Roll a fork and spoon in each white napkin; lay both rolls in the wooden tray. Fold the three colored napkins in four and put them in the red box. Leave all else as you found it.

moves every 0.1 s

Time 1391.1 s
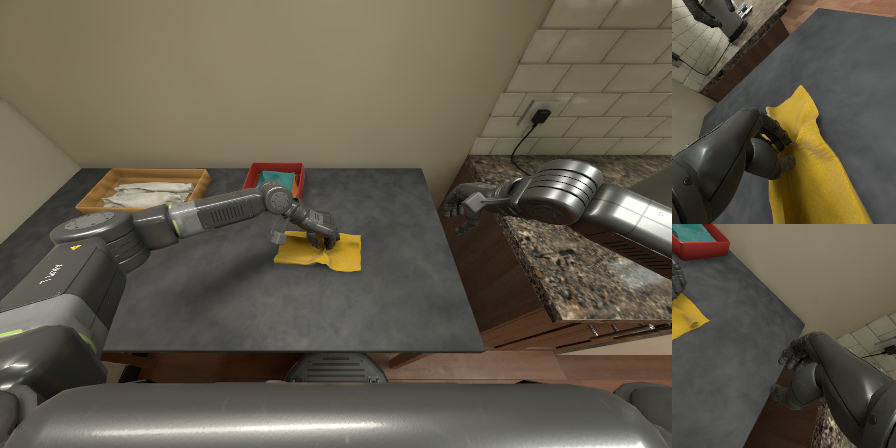C553 R572606331500600500486500599034t515522624i521571625m504571625r488571621l473574609e636563256 L492645338502600500400502499013t515469624i521441626m504441625r487443622l472436609e404581299 E500553

Lt500496500i500506500m500504500r500506500l500506500
Lt500495500i500507499m500504500r500506500l500505500
L497505499t500495500i500501499m500505500r500506500l501505500
Lt500494499m500505500r500505500l501505500
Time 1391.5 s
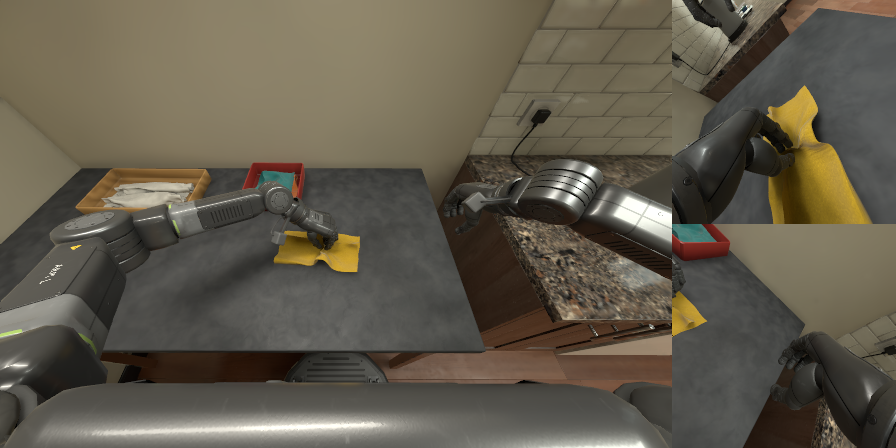C553 R572606331500600500486500599034t515522624i521571625m504571625r488571621l473574609e636563256 L492645338501600500400501499006t515466625i521445626m504445625r487449622l472442609e404581299 E500553

L497504499t500493500m500505500l500505500
Lt500498499m500503500l500505500
L498504499t501485495i499507498m500503498r500500499l500504500
Lt503471488i499515495m500508496l500504500
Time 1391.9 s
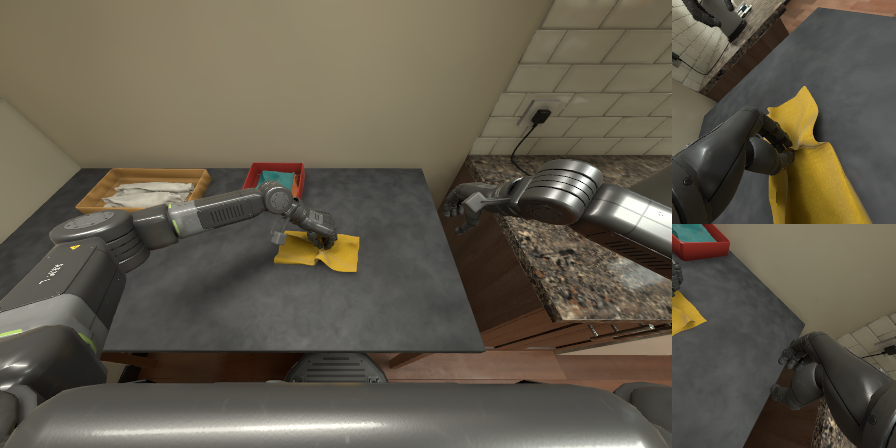C553 R572606331500600500486500599034t515522624i521571625m504571625r488571621l473574609e636563256 L492645338501600500400501499002t515463625i521445625m504448625r487452622l472448609e404581299 E500553

Lt504463482i499519492m500510495
Lt504466482
hold
Lr500501500
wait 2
